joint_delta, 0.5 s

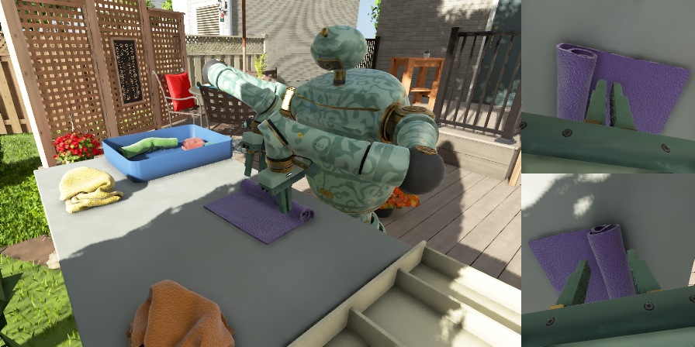R joints 133 24 -104 125 -112 91 157, 449 -62 872, 21 0 -98, -97 -9 -21, 49. L joints 105 34 -80 103 144 -125 26, 501 132 852, -18 -3 -98, 98 2 -19, 7. Torso joints 151. Base. Camera 975 620 1232, -58 -72 -39, -78 62 1

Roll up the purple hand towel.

R500500500500500500500500 L455492503477488497484502 B500500500
